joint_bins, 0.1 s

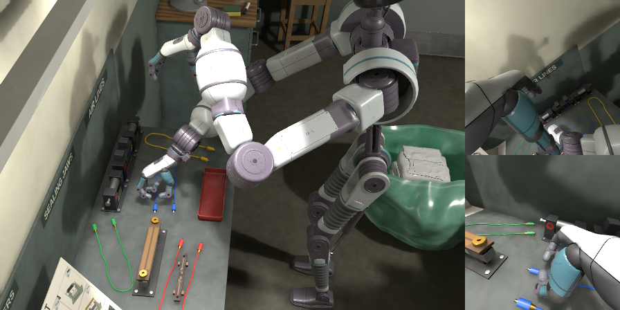R joints 63 3 -76 72 29 -48 72, 710 322 36, -8 43 -90, 98 18 0, 11, tips 24 36 133, 26 80 135, 8 54 93. L joints 83 44 -47 117 57 -104 54, 653 173 483, 0 0 -100, -100 0 0, 119, tips 22 14 152, 30 -130 154, 6 -130 154. Torso joints 554. Base. Camera 327 1558 1464, 7 -73 -68, -99 -14 5

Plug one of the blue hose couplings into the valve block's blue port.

128 127 127 125 129 130 127 23 128 128 128 128 128 128 128 128 128 128 128 128 128 128 128 128 255 128 128 128 128 128 128 128 128 128 128 128 128 128
